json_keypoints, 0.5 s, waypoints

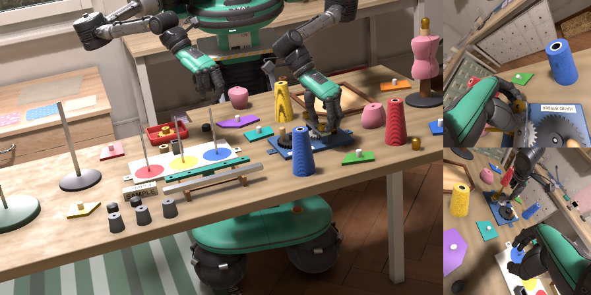R 517 -134 140, 0 0 -100, 71 71 0, 30, tips 15 24 125, 24 69 125, 6 69 126, -10 40 66, -22 39 60. L 664 130 62, 0 -1 -100, -77 -63 1, 20, tips 16 -30 124, 24 -65 125, 6 -65 125, -9 -40 60, -20 -39 55. Camera 2001 -186 671, -91 4 -42, 11 98 -14
{"right": {"points": [517.7, -134.1, 260.4, 499.6, -152.0, 140.5, 534.9, -116.8, 140.3], "thumb": [15.4, 24.4, 124.8], "index": [23.6, 69.3, 124.9], "middle": [5.9, 69.1, 125.8], "ring": [-9.9, 40.3, 66.1], "little": [-21.7, 39.0, 59.8]}, "left": {"points": [664.9, 130.8, 181.6, 648.8, 116.8, 61.8, 680.0, 142.3, 61.4], "thumb": [15.8, -29.6, 123.9], "index": [23.9, -65.2, 124.8], "middle": [5.9, -64.6, 124.8], "ring": [-9.4, -40.4, 60.5], "little": [-20.4, -38.9, 54.8]}}

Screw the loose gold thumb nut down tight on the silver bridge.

{"right": {"points": [517.4, -134.5, 260.3, 499.3, -152.5, 140.4, 534.7, -117.1, 140.2], "thumb": [15.1, 23.9, 124.3], "middle": [6.0, 69.0, 125.8], "ring": [-9.9, 40.3, 65.6], "little": [-21.5, 39.0, 59.9]}, "left": {"points": [663.6, 132.4, 183.7, 651.1, 134.6, 63.7, 675.2, 125.9, 63.8], "thumb": [14.9, -42.8, 120.2], "index": [22.0, -57.2, 122.8], "middle": [5.8, -57.6, 122.5], "ring": [-10.0, -41.3, 56.7], "little": [-20.9, -40.1, 51.9]}}
